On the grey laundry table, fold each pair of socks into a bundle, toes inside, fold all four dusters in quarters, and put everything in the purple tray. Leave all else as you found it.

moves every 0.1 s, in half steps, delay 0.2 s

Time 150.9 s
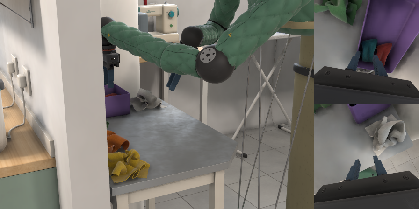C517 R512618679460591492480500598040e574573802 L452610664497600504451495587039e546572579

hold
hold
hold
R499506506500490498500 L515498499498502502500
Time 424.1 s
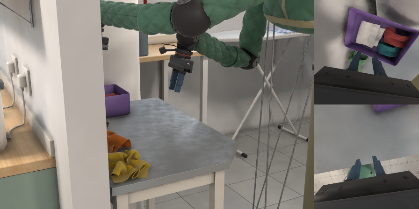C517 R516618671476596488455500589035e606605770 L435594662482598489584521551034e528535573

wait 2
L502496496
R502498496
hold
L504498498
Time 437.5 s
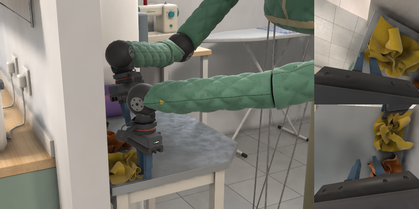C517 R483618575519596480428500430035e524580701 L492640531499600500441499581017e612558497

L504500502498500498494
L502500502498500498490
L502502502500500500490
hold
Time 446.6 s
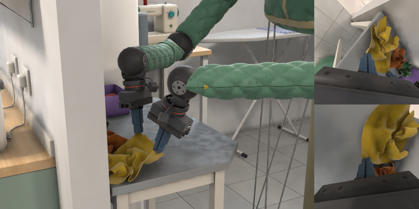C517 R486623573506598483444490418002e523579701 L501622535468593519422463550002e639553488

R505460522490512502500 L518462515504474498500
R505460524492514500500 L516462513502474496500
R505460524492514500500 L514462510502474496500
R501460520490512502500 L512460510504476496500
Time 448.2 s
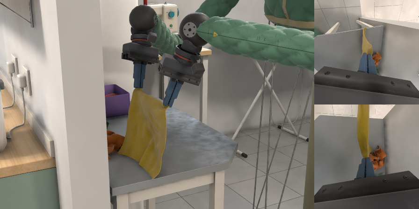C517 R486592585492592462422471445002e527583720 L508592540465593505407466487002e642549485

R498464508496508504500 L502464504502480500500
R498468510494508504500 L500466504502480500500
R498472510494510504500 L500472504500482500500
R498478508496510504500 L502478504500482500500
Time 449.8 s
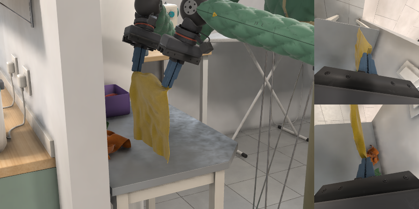C517 R484579588482588456417462459002e527584722 L507579541463593498416465458002e638551487

hold
hold
hold
hold
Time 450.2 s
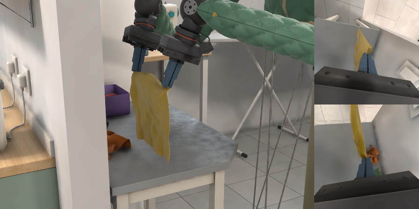C517 R484579588482588456417462459002e527584722 L507579541463593498416465458002e638551487

hold
hold
hold
hold
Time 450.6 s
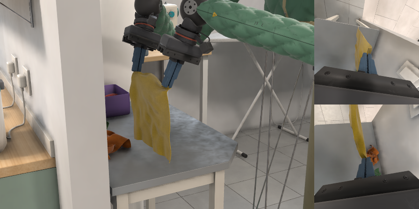C517 R484579588482588456417462459002e527584722 L507579541463593498416465458002e638551487

hold
hold
hold
hold
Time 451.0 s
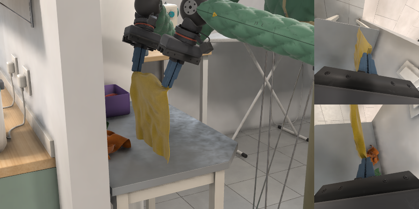C517 R484579588482588456417462459002e527584722 L507579541463593498416465458002e638551487

hold
hold
hold
hold
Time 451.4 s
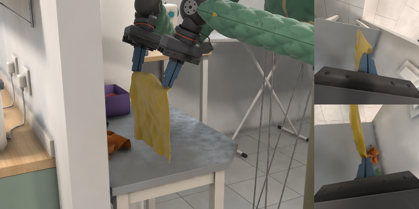C517 R484579588482588456417462459002e527584722 L507579541463593498416465458002e638551487

hold
hold
R500500510e504502494 L502498506
R497500516 L500500514
R497500522 L497500522
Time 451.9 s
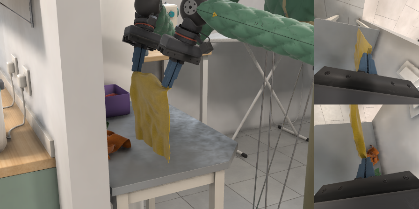C517 R484579588482588456417462459002e527584722 L507579541463593498416465458002e638551487

R495500524 L497500526
R497500524 L497500526
R499500522 L497502522
R501502518 L501502520
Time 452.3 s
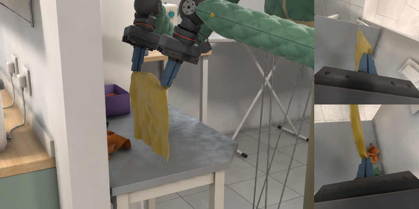C517 R484580590482588456417462459002e528584724 L507580544463593498416465458002e636554488

R505502516 L505502516
R512504514 L512504512e494502502
R516508513 L518506511
R524512513 L524510513
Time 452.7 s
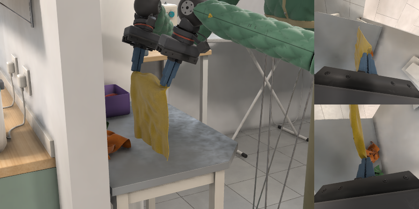C517 R484581594482588456417462458002e529584728 L506581549463593498416465459002e634556490

R529512517 L529514517
R531516519 L533516519
R535520519 L535518519
R535520519 L535520517
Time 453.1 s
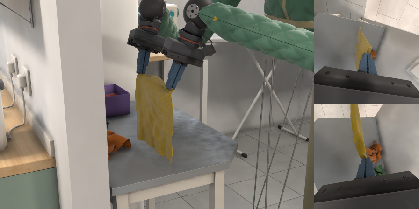C517 R487583596482588456417462459002e531587731 L510583551463593498416465459002e638556490

R533520519 L533520517
R533524519 L533524517
R531526519 L533526517e518502501
R531528519 L533528519
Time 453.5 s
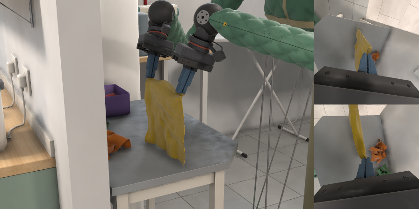C517 R494587600482588456417462459002e536589736 L517588554463593498416465459002e643557490

R533530519 L533530517
R533532519 L533532517
R533534517 L533532517
R531534517e531514515 L533534517
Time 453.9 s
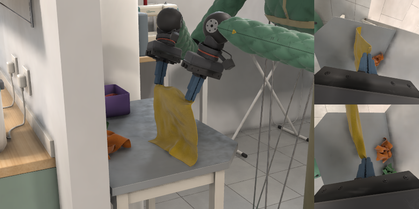C517 R502595604482588456417462458002e542592741 L525595558463593498416465459002e649557490

R531534519 L531534517500500498500
R533534519502500496500 L533534517502500496500
R533536519502500490500 L533534517502498494500
R531538519502500488500 L533538517504498492500
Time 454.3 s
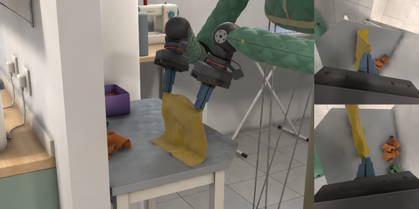C517 R509602607482588456417462458002e549595746 L531603562463593498416466459002e655558491

R533538519504500488500 L533538519504500490500e508506504
R531534517504500488500 L533536517504500490500
R529532517502500488500 L530532515502500492500
R526526515502500488500 L526526513502500492500
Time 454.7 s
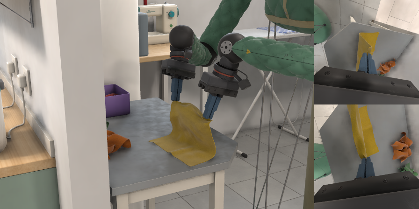C517 R515610610488590458415469458002e554597750 L537610565468595500414471457002e658560492

R518518513502500490500 L520518511504500492500
R510508508502500494500 L512508506502500494500
R504502504
hold
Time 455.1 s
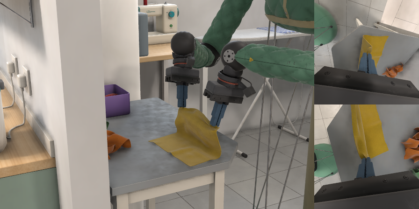C517 R521617613497592460413478457002e557598752 L544617568474597503413478457002e660561493

hold
hold
hold
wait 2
R494502498504500494500 L496502498504498494500
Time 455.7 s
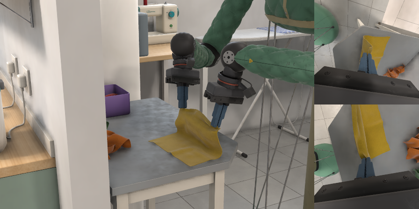C517 R521618613497592461412479457002e557598752 L544618568475597504412479457002e660561493

R488506494506498486500 L492506494506498486500
R484510487509498484500 L488508490509498482500
R482510485509498484500 L486510490509498482500
R482510485509498484500 L484512487509498484500
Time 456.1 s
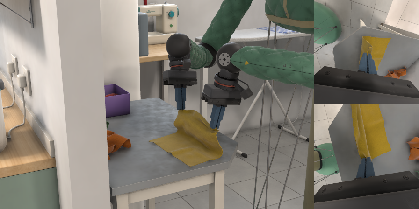C517 R520619612504593464412486455002e555598750 L543619567481598507412486455002e658561494

R480510487509498484500 L486512488507498484500
R480512485509496484500 L486510488507498484500
R480512485506498486500 L486512490509498482500
R480514485507498484500 L484516487509498482500
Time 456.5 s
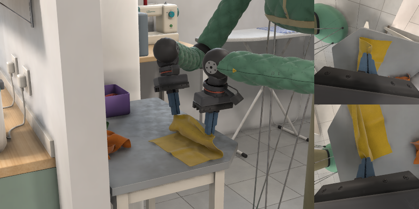C517 R515622608515594470412500453002e550597742 L539622563493599513411500454002e653563495

R480518485507498484500 L482516485509498482500
R477518483507498484500 L482518485509498484500
R477520481509500484500 L480520485509498484500e462512511
R477520483509500484500 L481522483509498482500e460512511
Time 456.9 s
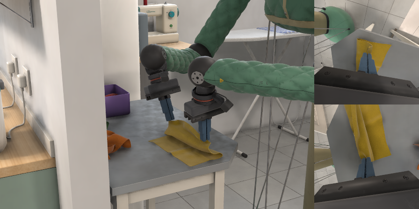C517 R511626604527593475413512452002e546596734 L535626560506598520413515453001e647566496

R479520483507498484500 L483522483509498482500
R480520485507498484500 L484520487509498484500
R480518485507498484500 L486516490509498484500
R486514490507500484500 L488512492509498482500
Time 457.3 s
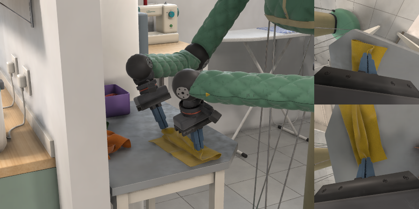C517 R505632600539590481416526452002e542595724 L531632556518595527417529453001e640568499

R490510494506500486500 L490510494509498484500
R494502498504498492500 L496504498504498490500
L500496500502500496500
L502496502
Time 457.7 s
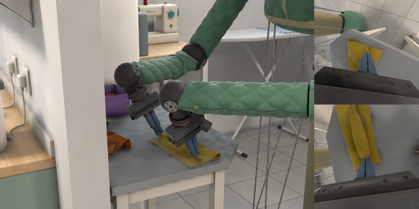C517 R502635597548586485420537453002e539593716 L528635554528590533421542454001e634570501

hold
R502498502
hold
hold
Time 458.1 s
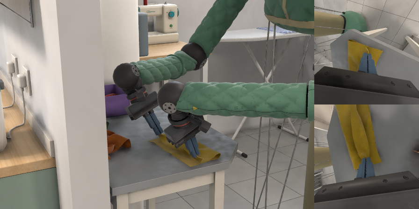C517 R502635597549586486420537453002e538592715 L528635554529590533422543455001e633571502

hold
hold
R496498498 L498498500
R490500494 L494500498
R484500491 L490500496
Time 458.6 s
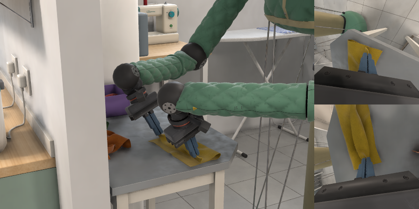C517 R502635597549586486420537453002e538592715 L528635554529590533422543455001e633571502

R482500491 L490502494
R484500491 L490502494
R490500494500500500510 L494500496500500500510
R496498498500500500508 L498496500500500500509
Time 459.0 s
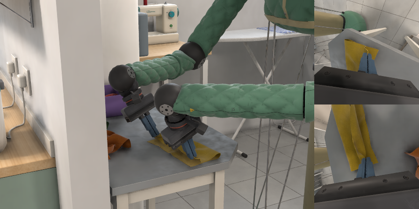C517 R498636595549586486420538453002e537591712 L526636553529590534422543455001e632571502

R500496502 L500496502
hold
R500498502500500500510 L500496502498500502510
hold
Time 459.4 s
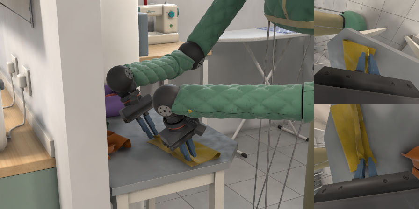C517 R497636594549586486420538453010e536590711 L525636552529589534422543455010e631571503

L500498500500500500500
hold
R500496502
R496496500498500502500 L498496500
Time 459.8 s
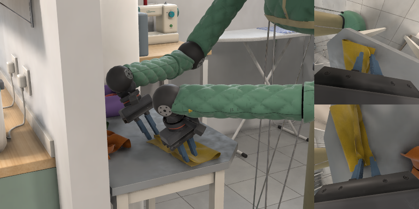C517 R497636594549586486420538453020e536590711 L525636552529590533422542455020e631571503

R490496498498500504500 L492494496
R482494493498500504500 L486494494
R478492491496500504500 L480494491
R480490491496500504500 L480492491
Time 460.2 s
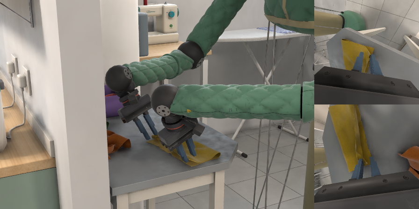C517 R495636593548587485420536453020e535590710 L524636551529590533422542455020e630571503

R486488496498502506500 L482488493498502502503
R494478502496506510500 L486482496496510506500
R498466510494512514503 L490472498494518510504
R495452518491514516500e511508528 L490458500492522512500
